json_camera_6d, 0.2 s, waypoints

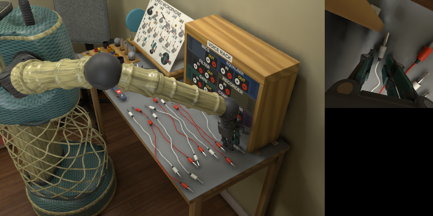R 293 146 1370, 22 61 76, -71 63 -31, 28. Camera 1827, -3 -76 -65
{"arm": {"position": [0.293, 0.146, 1.370], "rotation": [0.669, 0.469, -0.576, -0.709, 0.634, -0.308], "gripper": 0.028}}

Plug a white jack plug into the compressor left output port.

{"arm": {"position": [0.292, 0.148, 1.372], "rotation": [0.669, 0.470, -0.576, -0.709, 0.634, -0.307], "gripper": 0.022}}
